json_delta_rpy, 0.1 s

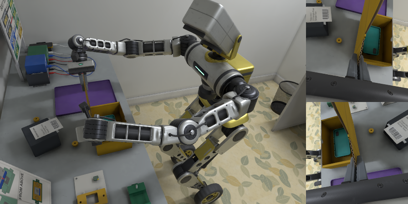R 596 -163 170, 4 64 -76, 100 -6 0, 2. L 611 111 170, -4 -64 -77, -100 6 0, 2. Base. Camera 664 689 817, -33 -68 -66, -92 38 7

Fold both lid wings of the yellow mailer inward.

{"right": {"position": {"x": -1.7, "y": 1.0, "z": -0.1}, "rotation": {"roll": 0.0, "pitch": 0.1, "yaw": -3.0}, "grip": 0.00}, "left": {"position": {"x": -1.7, "y": -0.2, "z": -0.9}, "rotation": {"roll": 0.0, "pitch": 0.0, "yaw": 3.5}, "grip": 0.00}}
